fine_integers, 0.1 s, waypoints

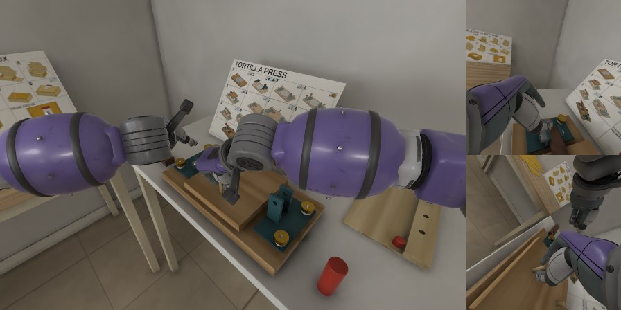R 532 146 85, 34 -8 -94, 30 95 3, 7, tips 15 31 124, 15 62 125, 7 45 68, -10 41 63. L 608 258 152, 66 -27 -70, -48 -87 -12, 17, tips 15 -24 124, 15 -69 126, 6 -44 74, -10 -40 66. Base. Camera 178 22 445, 78 20 -59, 25 -97 0
53177,14600,8496,4363,27525,-322,722,1497,3125,12398,1540,6242,12533,670,4451,6792,-1045,4096,6281,60806,25780,15186,27070,-7753,11819,1703,1504,-2442,12414,1541,-6919,12561,618,-4372,7388,-985,-4016,6600,0,0,0

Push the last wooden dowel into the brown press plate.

53589,14477,11250,4775,29770,-176,757,1506,3090,12401,1504,6212,12538,572,4445,7089,-1047,4065,6453,60778,25790,15197,27070,-7754,11818,1690,1510,-2452,12414,1531,-6888,12554,609,-4390,7406,-984,-4016,6610,-25,4,4
